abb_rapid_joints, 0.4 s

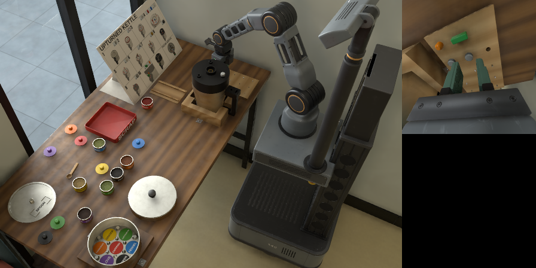R joints 21 27 109 0 44 -6, 465 -155 70, 0 0 -100, -25 -97 0, 28. Torso joints 432. Base. Camera -59 1211 1420, 26 -57 -78, -91 -42 0
MoveAbsJ [20.9,27.4,109.0,0.0,43.8,-6.3], vmax, fine, tool0;
g_MoveTo 28.4;
Set_torso [431.9];
Set_base [0.0,0.0,0.0];

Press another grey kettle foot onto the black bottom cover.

MoveAbsJ [20.9,28.5,109.4,0.1,41.9,-6.4], vmax, fine, tool0;
Set_base [0.2,0.0,0.0];
